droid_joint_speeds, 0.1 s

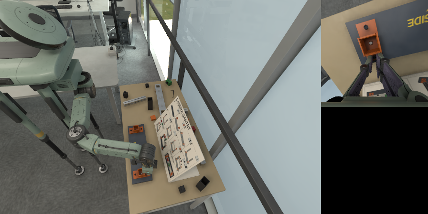R joints 90 92 -85 71 90 -95 -7, 594 -505 38, 0 0 -100, 20 98 0, 9. Torso joints 617. Base. Camera 587 -794 939, 12 64 -76, 99 -14 4

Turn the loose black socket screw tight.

[0.00, 0.01, 0.00, -0.01, -0.02, -0.02, 1.94, 1.00, -0.006, 0.000, 0.000, 0.00]
